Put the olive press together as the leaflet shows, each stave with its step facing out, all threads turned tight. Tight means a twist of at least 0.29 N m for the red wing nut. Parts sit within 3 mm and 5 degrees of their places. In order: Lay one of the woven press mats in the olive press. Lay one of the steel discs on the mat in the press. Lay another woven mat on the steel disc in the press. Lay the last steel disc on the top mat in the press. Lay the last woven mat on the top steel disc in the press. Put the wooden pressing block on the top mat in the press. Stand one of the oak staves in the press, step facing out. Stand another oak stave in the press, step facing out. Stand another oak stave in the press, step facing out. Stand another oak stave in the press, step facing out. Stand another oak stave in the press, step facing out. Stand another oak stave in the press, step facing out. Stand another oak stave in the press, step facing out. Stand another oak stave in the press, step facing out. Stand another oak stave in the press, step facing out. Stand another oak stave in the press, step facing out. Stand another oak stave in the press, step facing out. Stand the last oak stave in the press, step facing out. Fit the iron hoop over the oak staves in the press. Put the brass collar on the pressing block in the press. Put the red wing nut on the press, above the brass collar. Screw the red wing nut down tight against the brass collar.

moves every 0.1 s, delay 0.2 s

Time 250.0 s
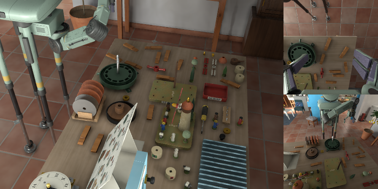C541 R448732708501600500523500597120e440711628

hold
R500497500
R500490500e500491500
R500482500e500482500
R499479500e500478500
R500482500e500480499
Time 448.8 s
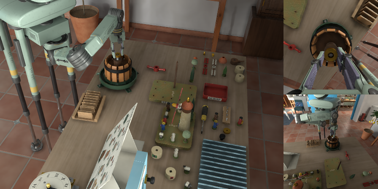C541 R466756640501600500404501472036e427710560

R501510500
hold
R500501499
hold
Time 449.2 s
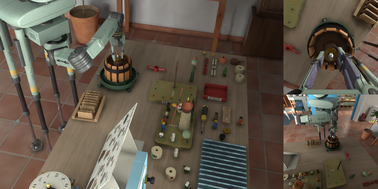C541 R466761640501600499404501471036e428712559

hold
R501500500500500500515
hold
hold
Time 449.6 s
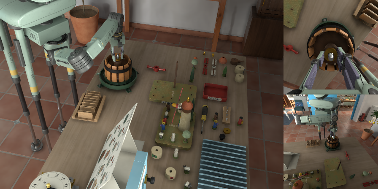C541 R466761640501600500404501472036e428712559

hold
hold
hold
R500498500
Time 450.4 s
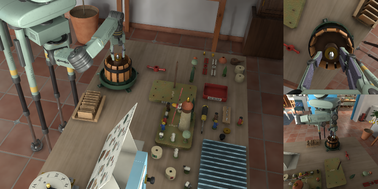C541 R467757640501600500404501471052e427711559

R539485514506486501500e529510515
R549499521509480501500e540522519
R550514526509476501500e543528522
R547525527507476501500e541529525
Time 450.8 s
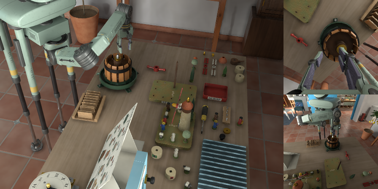C541 R482749646498600509412502452048e439714566

R545532524503477499500
R546537519499477497500
R546539515495479496500
R546540513494480495500
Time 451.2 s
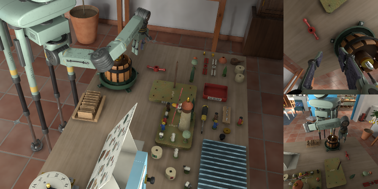C541 R500759655493599513431504428048e451723575

R544542513494480494500
R539543514495482494500
R531540514497485495500
R522535511498488496500
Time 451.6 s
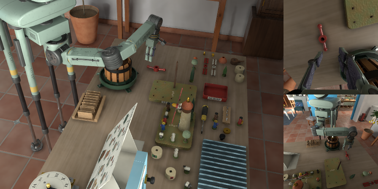C541 R521778662497600502459501409048e464732593

R513529507499493497500
R506524504500497498500
R502514501
hold
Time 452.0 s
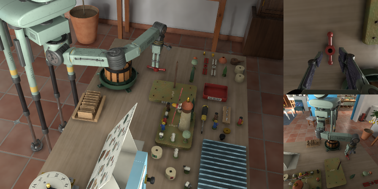C541 R527791666500600500470500405048e467737598

R500500500500500499500
hold
R500501500
R500507500
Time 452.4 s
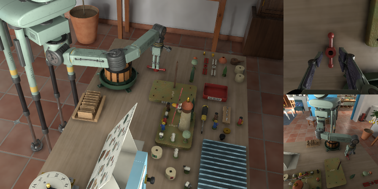C541 R527792666501600500470501405048e467738598

R500514500
R500517501
R500516501500500500477
R499509501
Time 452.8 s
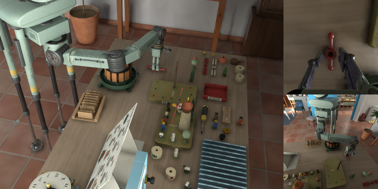C541 R528796666501600500470501405048e467739598

hold
R500500500
hold
hold
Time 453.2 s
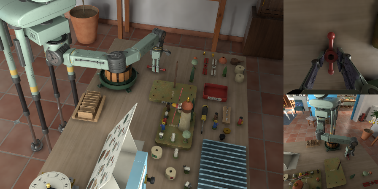C541 R527800666501600500470501405034e468742598

hold
hold
R500498500
R500488500
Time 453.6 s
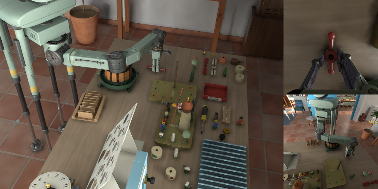C541 R527800666501600500470500405034e468742598

R499474500500499500500
R495460498501496500500
R489450496502492501500e494482493
R480447493503485502500
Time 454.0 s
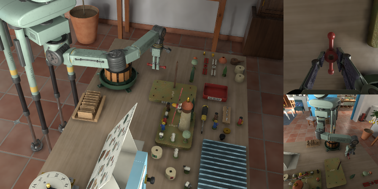C541 R527792666501600501472501404034e467739598

R473447490504479502500
R468451487504475501500e484479477
R464453484504472501500e479472475
R460458482504470500500
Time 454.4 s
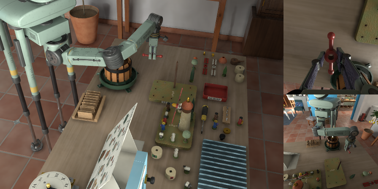C541 R518770662498600505496505400034e464731592

R457463480504468498500
R455467480503467497500e475491470
R452470480501467496500e470483472
R449476480499467496500
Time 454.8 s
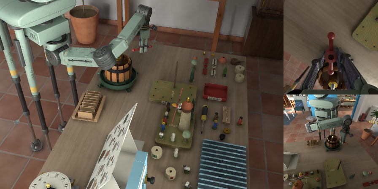C541 R500753654498599510541510409034e454722579

R447484479497468497500e471491475
R449495480495469498500e471493477
R454505482494471499500e477499481
R469513487496480500500e482501486
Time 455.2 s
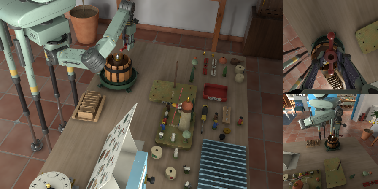C541 R476744644501600505582503443034e438716565

R484517493498490501500e485497490
R494512497499496501500e491495496
hold
hold
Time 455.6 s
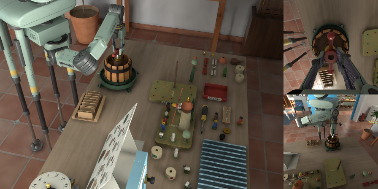C541 R467750640500600501592500461034e432716560

R500503501
R499507501
R499509501
R500508500
